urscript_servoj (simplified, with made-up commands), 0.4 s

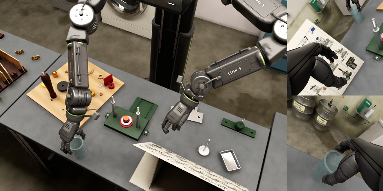R joints 68 4 -101 34 55 -37 67, 697 -62 88, 2 14 -99, 98 -17 0, 61, tips 13 3 105, 20 76 105, 6 77 106, -9 34 55, -18 33 50. L joints 93 62 -124 113 42 -34 59, 497 240 173, 0 0 -100, -94 35 0, 50, tips 13 -8 105, 20 -70 106, 5 -71 105, -9 -34 56, -18 -33 50. Torso joints 806. Base. Camera 964 340 985, -53 -25 -81, -45 89 2
right: servoj([1.1917, 0.0623, -1.7661, 0.5864, 0.9520, -0.6386, 1.1748])
right: rq_move(62)
right: set_thumb([0.013, 0.003, 0.105])
right: set_index([0.020, 0.076, 0.105])
right: set_middle([0.006, 0.077, 0.106])
right: set_ring([-0.009, 0.034, 0.055])
right: set_little([-0.018, 0.033, 0.050])
left: servoj([1.6230, 1.0836, -2.1637, 1.9749, 0.7267, -0.5969, 1.0303])
left: rq_move(98)
left: set_thumb([0.013, -0.008, 0.105])
left: set_index([0.020, -0.070, 0.106])
left: set_middle([0.005, -0.071, 0.105])
left: set_ring([-0.009, -0.034, 0.056])
left: set_little([-0.018, -0.033, 0.050])
set_torso([0.806])
set_base([0.000, 0.000, 0.0000])

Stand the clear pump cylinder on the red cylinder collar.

right: servoj([1.1919, 0.0627, -1.7663, 0.5873, 0.9516, -0.6388, 1.1755])
right: rq_move(134)
right: set_thumb([0.013, 0.013, 0.105])
right: set_index([0.020, 0.068, 0.105])
right: set_middle([0.006, 0.070, 0.105])
right: set_ring([-0.009, 0.034, 0.054])
right: set_little([-0.017, 0.033, 0.050])
left: rq_move(97)
left: set_little([-0.017, -0.033, 0.050])
set_base([0.000, 0.000, -0.0001])
